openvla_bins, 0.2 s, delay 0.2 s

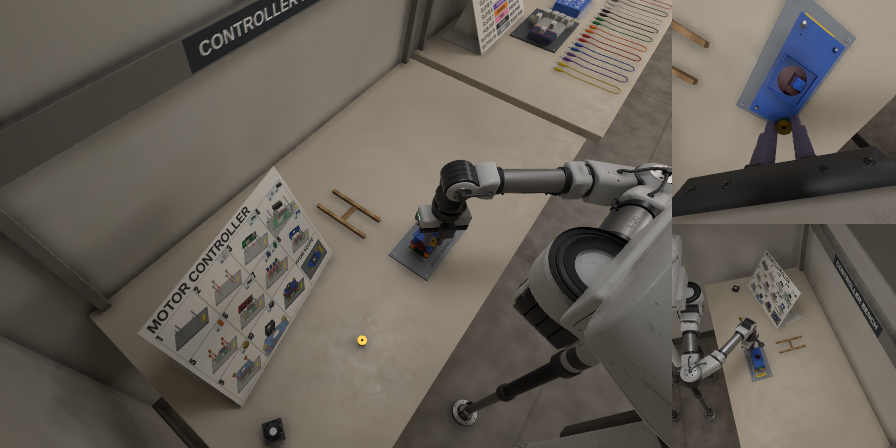R 238 40 952, -3 56 83, 99 -7 8, 21. Base. Camera 900, 2 -56 -83

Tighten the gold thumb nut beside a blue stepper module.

128 128 128 125 176 198 0 128 128 128
